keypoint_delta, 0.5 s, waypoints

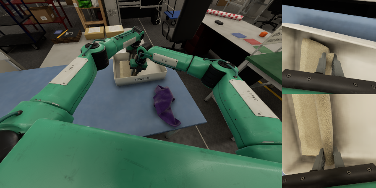R -52 491 524, -36 93 9, 91 33 24, 21. L -88 492 700, -31 95 -3, 93 31 21, 14. Base. Head 10 55. Camera 539, 0 82 57, 100 0 0

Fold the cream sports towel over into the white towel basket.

R500496499503506502539507509 L501497500541509509494503500 B500500500
